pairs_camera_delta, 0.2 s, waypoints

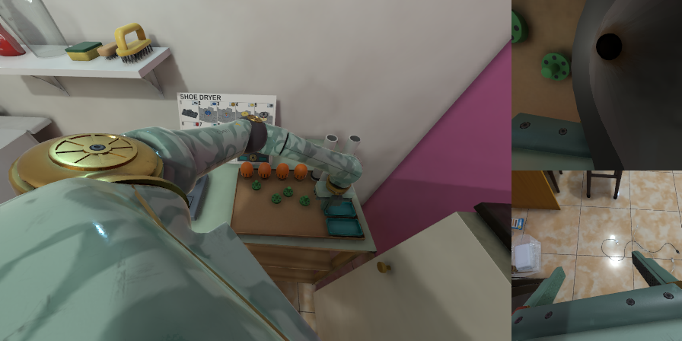R 94 1023 264, -4 97 22, -97 1 -23, 110. L 254 132 652, 0 66 75, 100 4 -3, 2. Base. Head 50 49. Camera 1388, 0 -66 -75

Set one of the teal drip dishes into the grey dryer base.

L: position x=+0 y=-10 z=-11 rotation rx=+0.0 ry=+0.0 rz=-0.1 grip=-2 | base forward=+0 left=+0 turn_left=+0.0
